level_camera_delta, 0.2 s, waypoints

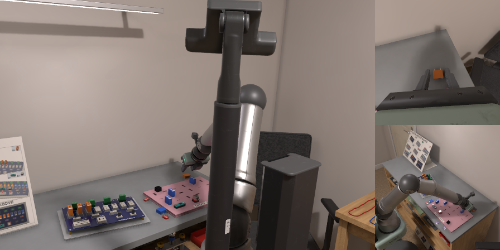R 28 578 1458, -30 72 62, 90 -1 44, 37. Base. Camera 625, 1 25 97, 100 -4 0

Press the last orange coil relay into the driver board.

R500505501502495502500 B500500500
